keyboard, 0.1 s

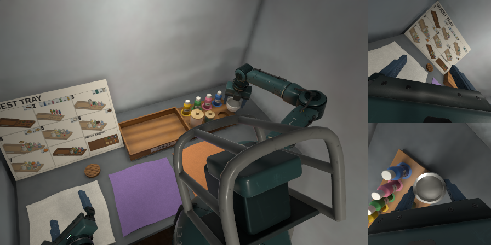R 307 807 861, 4 99 15, 97 0 -23, 73. L -284 743 294, -52 23 82, 64 -53 55, 110. Base. Camera 903, 6 74 67, 100 -8 0

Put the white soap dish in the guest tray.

R> a10 f5 s5 x5
